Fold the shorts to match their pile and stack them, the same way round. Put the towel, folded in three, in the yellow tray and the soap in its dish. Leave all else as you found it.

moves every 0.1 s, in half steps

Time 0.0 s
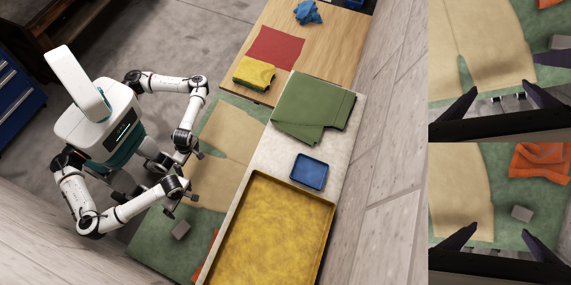C564 R461795318500600500452500412128e393739286 L468794364500600500452500412128e480743436

hold
L510484513498498495500e501480520
L528458531496496490500e499454540
L538442544495496485500e496442559
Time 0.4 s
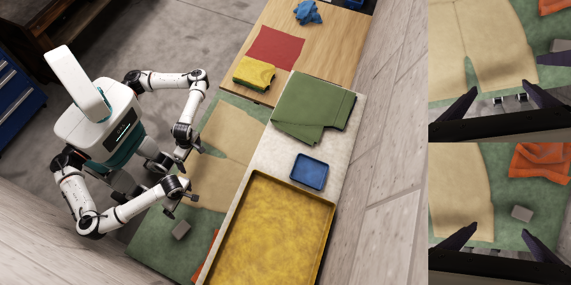C564 R461795318500600500452500412128e393739286 L472788369506600498454501411128e480739441

L540440546493496484500e492444562
L540438546493494484500e491456559
L540438546493494484500
L540440544494496483500e487468553
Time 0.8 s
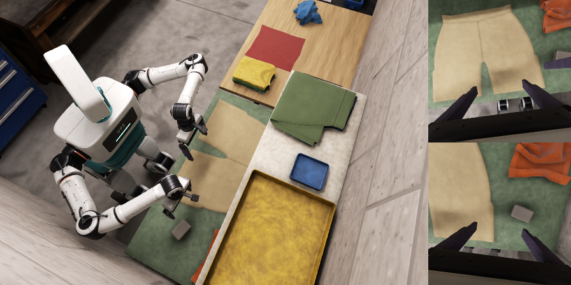C564 R461795318500600500452500412128e393739286 L480774379518598493457501410128e479729454

L540440544494496483500e480460554
L540438546495494485500e481468553
L540438546495494485500e483478547
L540438544493494484500e480478548
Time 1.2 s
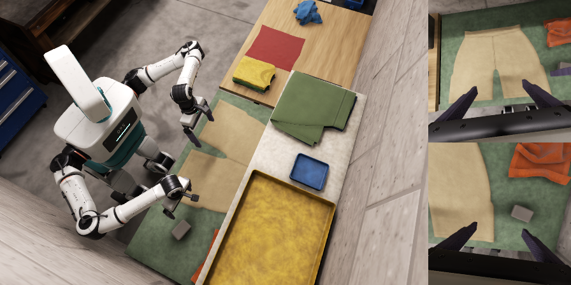C564 R461795318500600500452500412128e393739286 L489761389530595489461502408128e474722466

L540438546494496483500e475474550
L540438546494496483500e477480545
L540440546494494483500e482490540
L540440544493494484500e484494534
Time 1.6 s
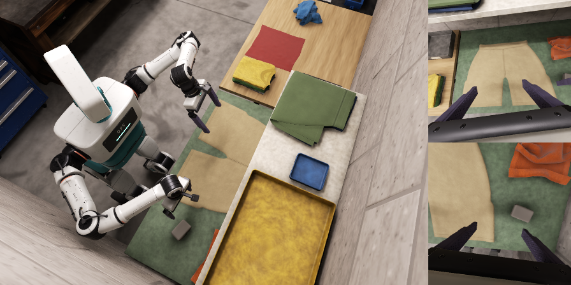C564 R461795318500600500452500412128e393739286 L498747399543589486465502406128e470719476

L540438546493494484500e483494532
L540436546496494483500
L540436546496494483500
L540438546493494484500
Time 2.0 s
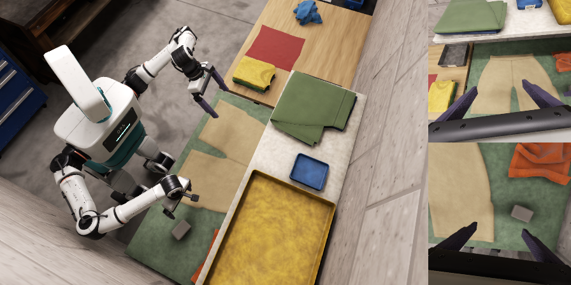C564 R461795318500600500452500412128e393739286 L506733409553583484469502405128e466718483

L540438546493496484500
L540438546494496483500
L540436546494494483500
L540436546494494483500
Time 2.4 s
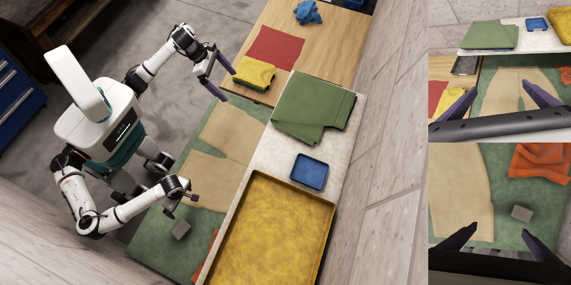C564 R461795318500600500452500412128e393739286 L515719420564575482472501404128e463718488

L540436546494494483500
L529454535494496487500
L511480515
hold
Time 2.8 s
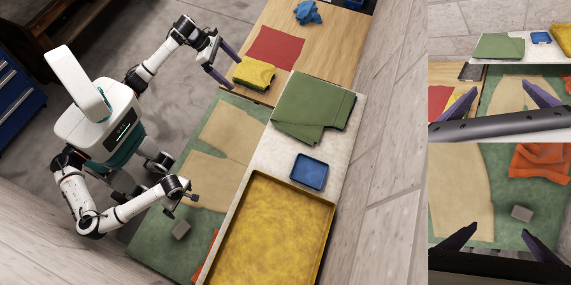C564 R461795318500600500452500412128e393739286 L520711426569570481474500403128e462718490

hold
hold
hold
B500500501
B500500510
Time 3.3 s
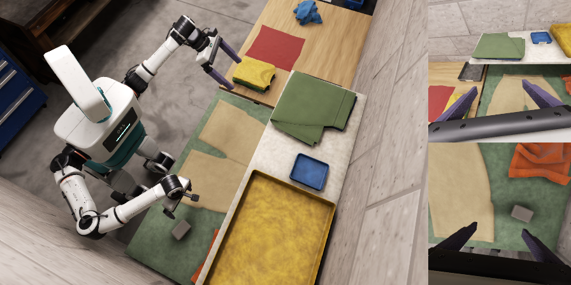C564 R461795318500600500453500412128e393739286 L520711426569570482475500403128e462718490

B500500526
R501500503 L501500503 B500500542
L502500505 B500500555
R501500503 L500500504500498500500 B500500563
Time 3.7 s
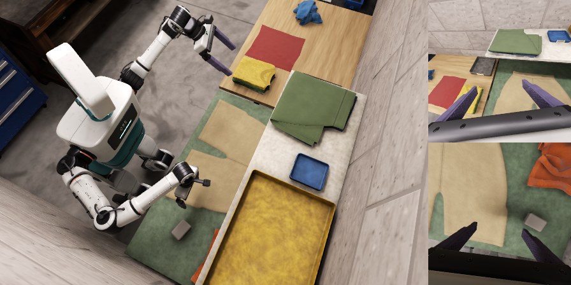C564 R472795332500600500465500406128e407739290 L515711448571570492489500401128e451718501

B500500567
B500500566
B500500559
B500500548
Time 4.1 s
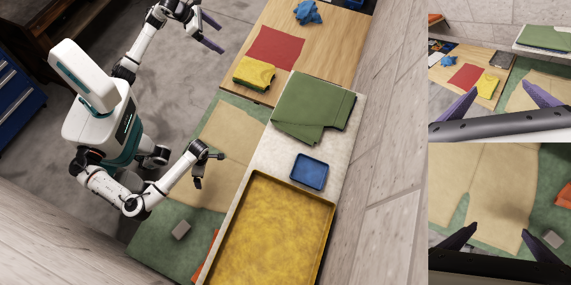C564 R484795354500600500484500401128e429739301 L504711476572570506508500400128e431718516

B500500534
R501500498 L501500498 B500500518
R499500497 L502500496
R500500496
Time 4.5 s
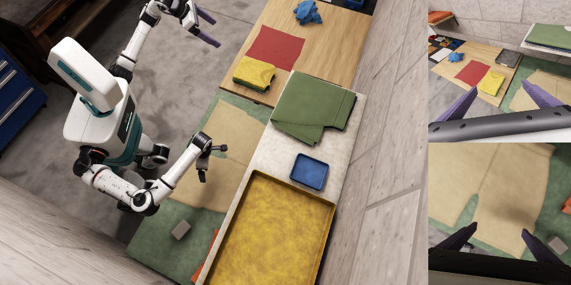C564 R486795360500600500488500401128e436739305 L501711482571570509513500401128e423718520

hold
hold
R503500503501500498460 L498506499499500502460
R517504516499500491460 L490530494501506507460
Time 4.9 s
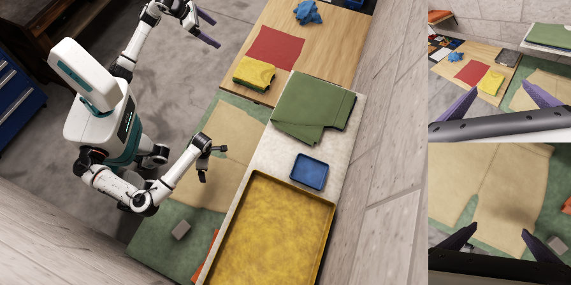C564 R487795360502600500488501401128e436739305 L501713481570570509513500401128e424718520

R534508529498500484460 L482556491503512514460
R541510536497500481500 L479568489503512519500
R543508537498500480460 L477568488502512520500
R541508536498498480460 L477568487502514520460
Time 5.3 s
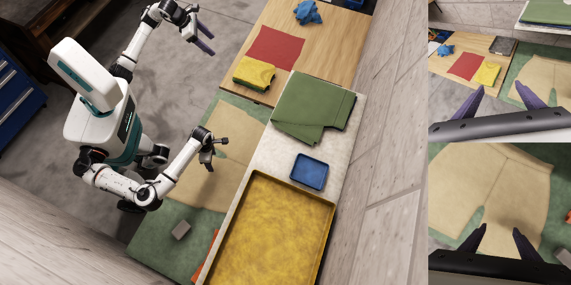C564 R496797368516599498489500401065e439739310 L496727479561579505503504400078e424722523

R541508536498498480470 L477568488502514520460
R541508536498500480500 L477568488502512520476
R541508536499500480500 L476568486502512520500
R541506536499500480500 L475568488502514520500e496516509
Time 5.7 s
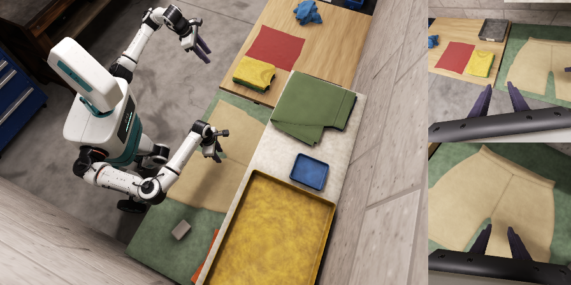C564 R505798376530595497489500401045e441739316 L491742476549587501492505400045e424727525

R541506536498500480500 L477566488503514519500
R541506536498500478500 L477566488503514519500
R541506536498498478500 L477568488502512520500
R541506536498498480500 L475566488502512520500
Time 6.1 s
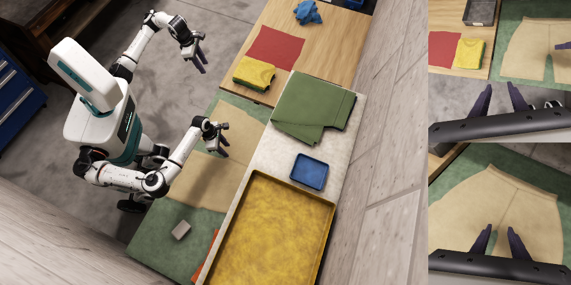C564 R514800384545589495490500401045e444740323 L486757473535593499482506402045e424732527

R541506536498500480500 L476566490503514519500
R541506536499500480500 L476566490503514519500
R540506535499500480500 L476566490503512519500
R540506535498500480500 L477566488502512520500e504510502
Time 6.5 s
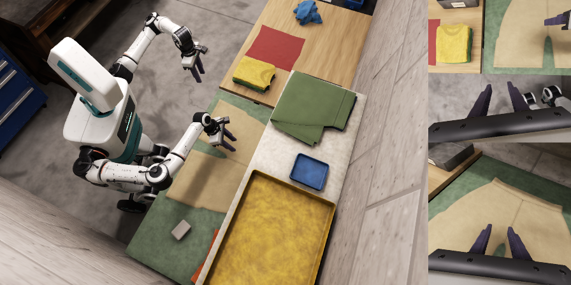C564 R523801392557582494489500401045e446742330 L480772471522598499471505404045e425736528

R541506538498498480500 L475566488502512520500
R541506538498498480500 L476564490503514519500
R540504535498500480500 L476564490503514519500
R540504535498500480500 L474564489503512519500
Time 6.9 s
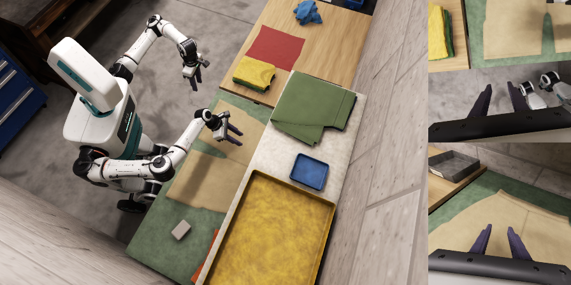C564 R532802400569572493490499401045e448744340 L475786469507600500461502408045e427739527

R536504534499498480500 L476560490501512518500
R522502520 L487536495500508511500
R508500507500500496500 L496510498
hold
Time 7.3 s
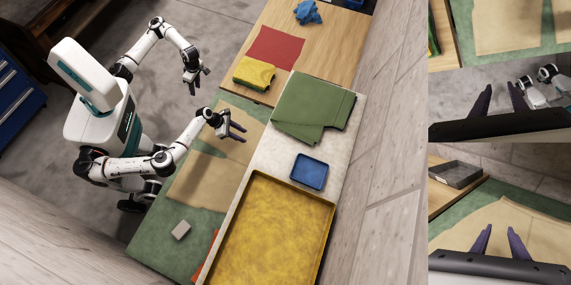C564 R536803404574567493490500400045e448746345 L472793468500600500457500410045e428741527

L500500500
hold
hold
R499500497
hold
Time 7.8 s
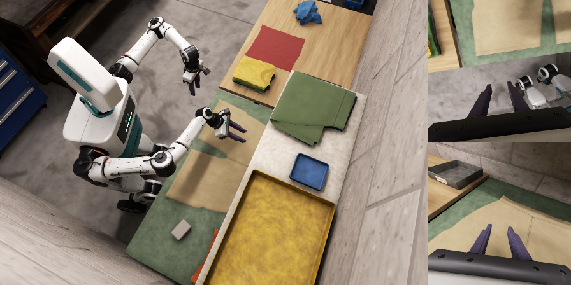C564 R536803404574567493490500400045e448746345 L472793468500600500457500410045e428741527

R501500498
hold
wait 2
B504500500
B515500500
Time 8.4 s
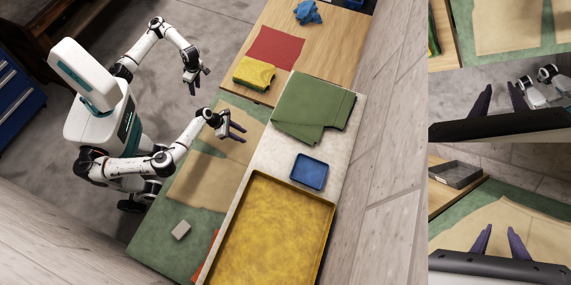C564 R536803403574567493490500400045e449746345 L472793468500600500457500410045e429741527

B530500500
B544500500
B552500500
R503502499 B556500500
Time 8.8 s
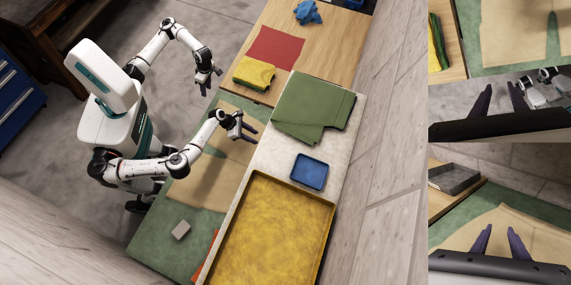C564 R554803401574567493490500400045e466746343 L490793466501600500457500410045e446741525

B553500500
B546500500
B534500500
B519500501
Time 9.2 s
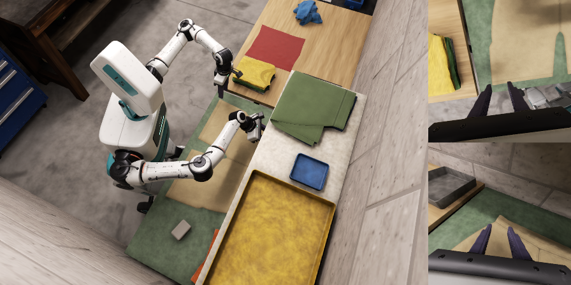C564 R575803399574567493490500400045e486746340 L511793463500600500457500410045e466741522

hold
hold
hold
hold
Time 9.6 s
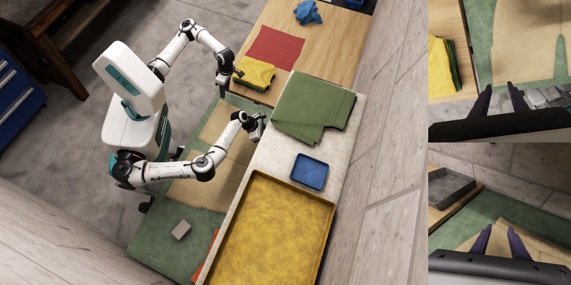C564 R575803399574567493490500400045e487746340 L511793463500600500457500410045e467741522

hold
hold
R507512503 L498522499
R515526506 L498544499
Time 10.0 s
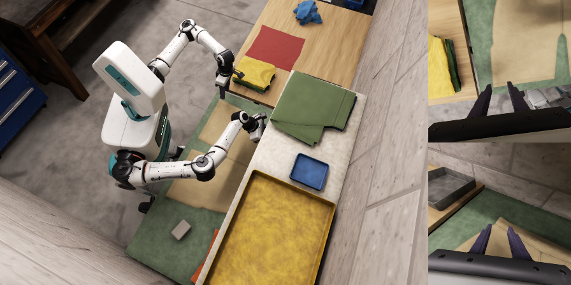C564 R576805400574567493490500400045e487747341 L511796463500600500457500410045e467742523

R517530507 L496554500
R517528505 L496552500
R517528507 L496550498
R517528507 L498550499
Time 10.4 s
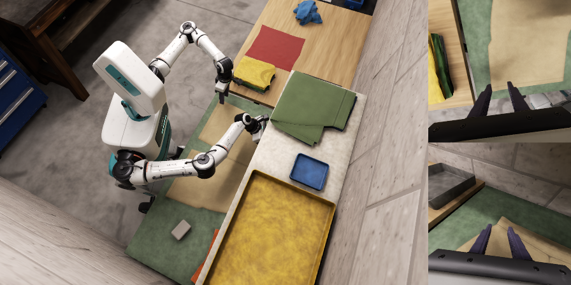C564 R580811401574567493490500400045e488752345 L510808463500600500457500410045e466746524

R517530507 L496552500
R517530507 L496552500
R517530507 L498550499
R517526505 L496546498
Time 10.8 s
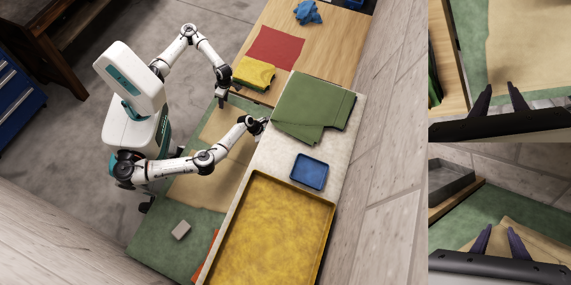C564 R584818402574567493490500400045e487757350 L510819463500600500457500410045e466750524

R509516504 L498528499
hold
L500500500
hold
hold
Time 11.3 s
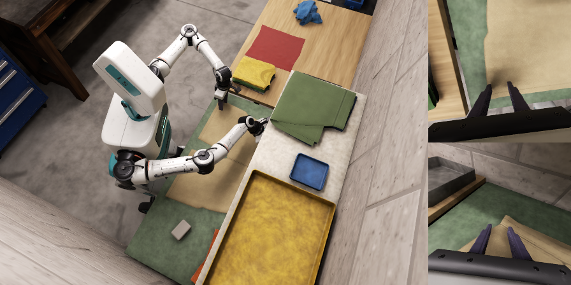C564 R585819403574567493490500400045e487758352 L509821463500600500457500410045e466751525

hold
R499500502
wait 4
R500504500 L500502500
R500506500 L500504500
R500506500
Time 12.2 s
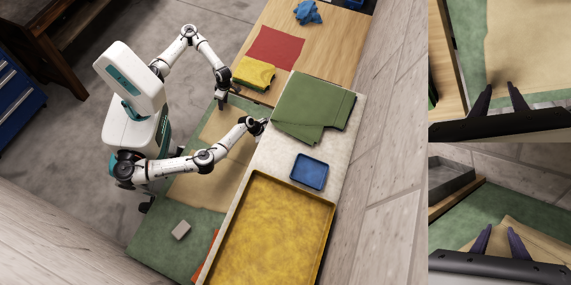C564 R585820403574567493490500400045e487759352 L509822463500600500457500410045e466751525

R500506500 L500502500
R500506500 L500502500
L500504500
R499502502
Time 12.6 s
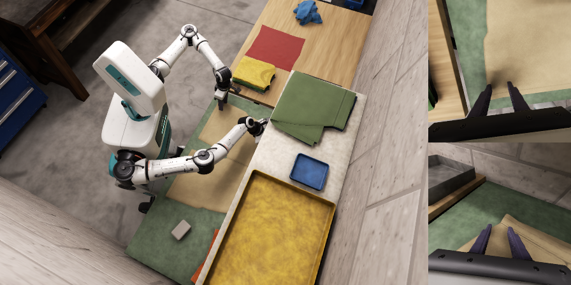C564 R585821403574567493490500400045e487759353 L509822463500600500457500410045e466751525

R499504502
R500506500
R501506498 L500502500
R500504500
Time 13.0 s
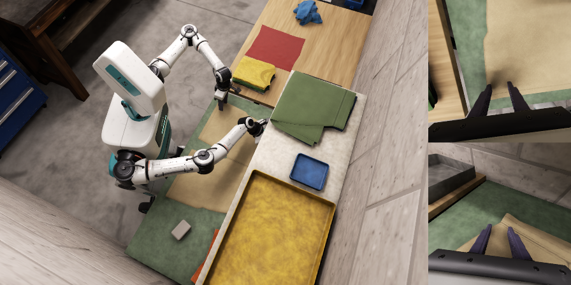C564 R585822403574567493491500400045e487760353 L509823463500600500457500410045e466751525

R500504500 L500502500
L500502500
R500504500
R500506500 L500502500
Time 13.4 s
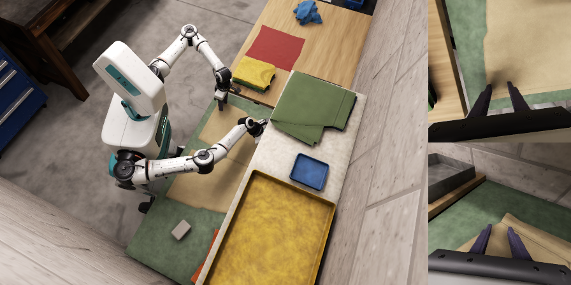C564 R585822403574567493490500400045e486760353 L509823463500600500457500410045e466751524

hold
L500502500
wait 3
R500506500
R500508500 L502502501
L502504501
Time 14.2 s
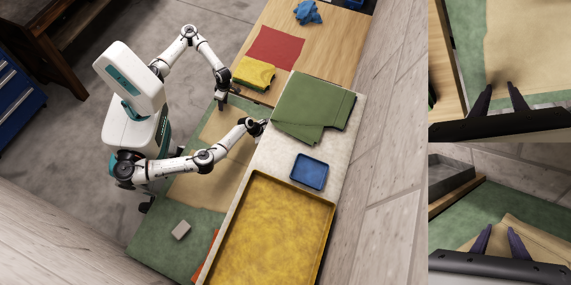C564 R585822403574566493490500400045e486760353 L509823463500600500457500410045e466751524

R500510500 L500504500
L500504500
hold
L502504501
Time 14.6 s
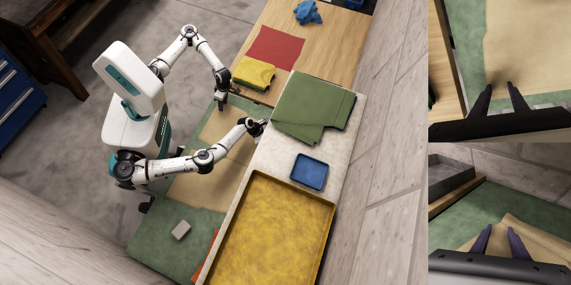C564 R585822403575566493490500400045e486760353 L509824463500600500457500410045e466752524

R500512500
R500512500501500503500 L500504500
hold
L500504500
L500504500
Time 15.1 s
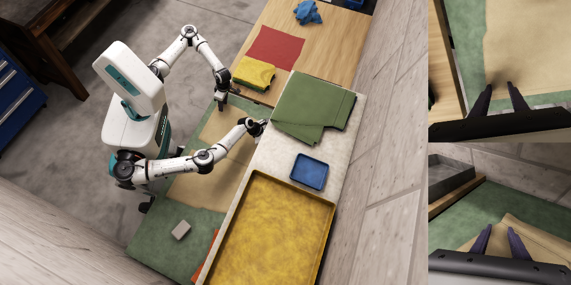C564 R585822403575566493490500400045e486760353 L509825463501600500457500410045e466752525

R500510500 L500506500
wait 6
L500506500
R500510500499500502494 L500506500501500503495
hold
hold
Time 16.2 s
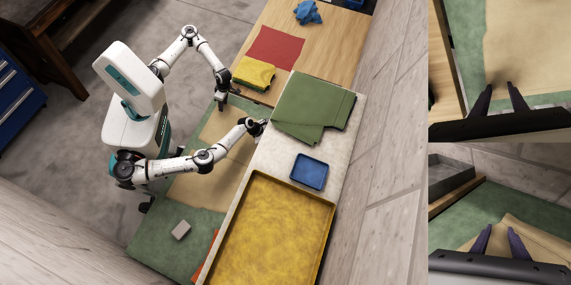C564 R585822403574566493490500400045e486760353 L509825463500600500457500410040e466752524

R500512500 L502506501500500500500
hold
hold
R500510500501500503495 L500506500500500500495
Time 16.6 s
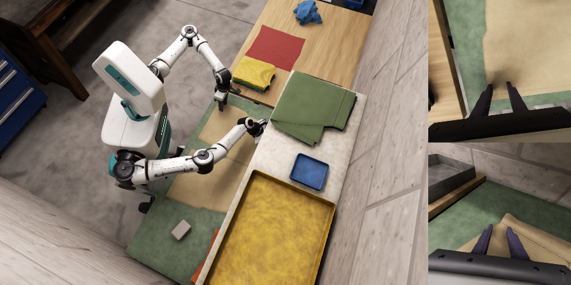C564 R585822403575566493491500400035e486760353 L509825463500600500457500410035e466752524

hold
R501512498
hold
R501510498499500502495 L499506502500500500494
hold
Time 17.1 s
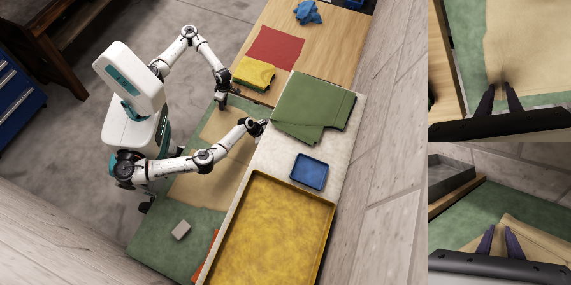C564 R585822403574566493491500400030e486760353 L509825463501600500457500410030e466752525

hold
L499506502501500503500
R501510498501502503494 L499508502501500503495
hold
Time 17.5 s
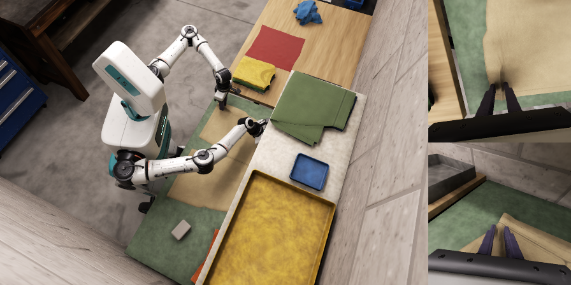C564 R585822403574567493491500400025e486760353 L509825463500600500457500410025e466752524

L499506502
hold
R501512498499500502495 L499508502502502501495
hold
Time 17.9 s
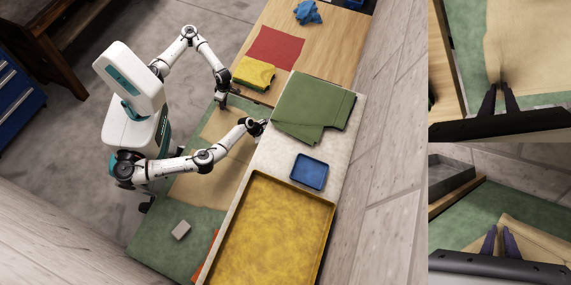C564 R585822403574567493491500400020e486760353 L510825463501600500457500410020e466752524

R501510498
hold
R501510498499500502495 L499508502499500502495
hold
hold
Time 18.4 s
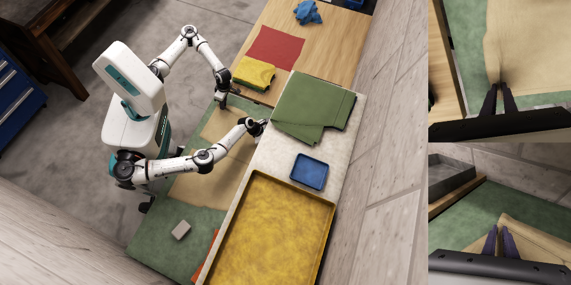C564 R585822403574566493491500400015e486760353 L510825463501600499457500410016e466752524

hold
R501512498502502501495 L499508502502500501494
hold
R502512496499500502497
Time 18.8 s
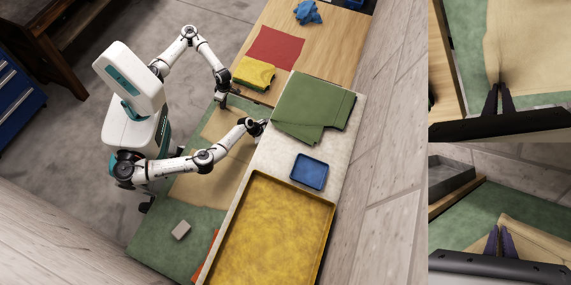C564 R585822403575566493490501400007e486760353 L510825463501600500457500410010e466752524

hold
R502512496499500502497 L498508504501500503497
hold
R502502501500500500504 L502502501500500500500
